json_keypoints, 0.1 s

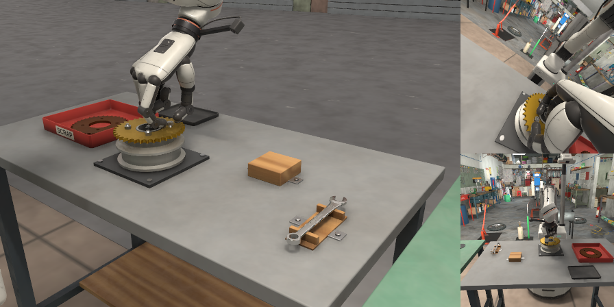R 596 -17 84, 1 1 -100, -100 -1 -1, 9, tips 24 45 154, 25 88 157, 9 63 97, -14 58 85, -31 57 76. Base. Camera 18 -751 409, 66 64 -39, 69 -73 -1
{"arm": {"points": [594.6, -17.8, 204.2, 609.9, -16.5, 84.3, 581.2, -16.7, 84.1], "thumb": [23.8, 45.4, 154.2], "index": [24.8, 88.3, 156.9], "middle": [9.3, 62.6, 97.0], "ring": [-14.1, 57.5, 84.7], "little": [-31.2, 57.1, 76.3]}, "base": [0.0, 0.0, 0.000]}

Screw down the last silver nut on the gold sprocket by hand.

{"arm": {"points": [593.3, -16.6, 203.8, 606.4, -10.2, 83.8, 580.2, -23.3, 83.8], "thumb": [23.9, 45.1, 154.2], "index": [25.2, 87.8, 156.8], "middle": [9.3, 63.0, 101.7], "ring": [-14.2, 58.2, 89.7], "little": [-30.0, 56.0, 80.1]}, "base": [0.1, 0.0, 0.000]}
